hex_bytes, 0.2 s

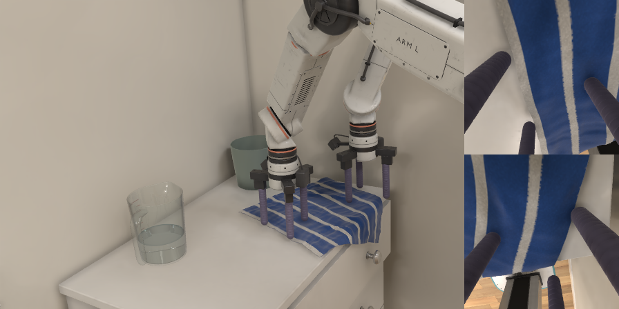R 284 565 1267, 1 100 1, -2 -1 100, 90. L 71 565 1129, -1 100 -1, 83 2 56, 93. Camera 1383, -3 32 95, 100 10 0

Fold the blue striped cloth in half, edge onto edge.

80280081380080080039880A7FC81080080080032E
